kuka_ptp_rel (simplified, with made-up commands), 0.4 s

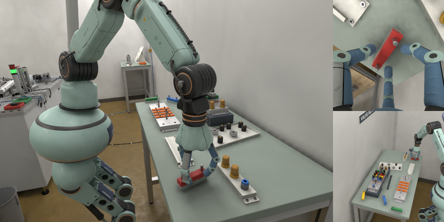R joints 56 43 88 10 45 11, 292 -473 43, 0 0 -100, 28 -96 0, 50, tips 0 -33 146, 28 16 146, -28 16 146. Torso joints 267. Base. Camera 125 -886 390, 22 91 -35, 97 -25 -4

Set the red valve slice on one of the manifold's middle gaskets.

PTP_REL {A1 -0.10, A2 1.01, A3 -0.08, A4 0.16, A5 -0.92, A6 -0.12}
GRIP(50.0)
